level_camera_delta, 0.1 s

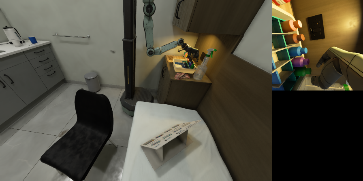R 666 415 1086, 16 71 -68, 98 -16 7, 23, tips 20 27 148, 20 84 150, 8 53 79, -13 50 72. Base. Camera 1375, 2 62 78, 100 -3 0

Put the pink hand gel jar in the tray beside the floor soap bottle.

R506493523505501500507t500496500i500505500m499500507r500499506 B500500500
